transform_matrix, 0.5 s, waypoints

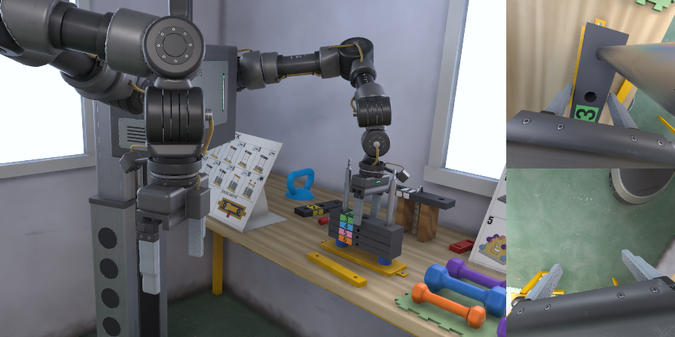R 353 -550 1015, 0 0 -100, 0 100 0, 110. L 528 150 876, -2 -6 -100, -47 -88 6, 64. Base. Camera 657 -1067 1308, -34 91 -25, 93 36 3
right matrix: -1.000 0.000 0.000 0.353 0.000 1.000 0.000 -0.550 0.000 0.000 -1.000 1.015; gripper: 0.110
left matrix: 0.884 -0.467 -0.020 0.528 -0.468 -0.882 -0.057 0.150 0.009 0.060 -0.998 0.876; gripper: 0.064
base: 0.000 0.000 0.000

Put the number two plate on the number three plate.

left matrix: 0.885 -0.466 -0.022 0.528 -0.466 -0.882 -0.062 0.151 0.009 0.065 -0.998 0.889; gripper: 0.072
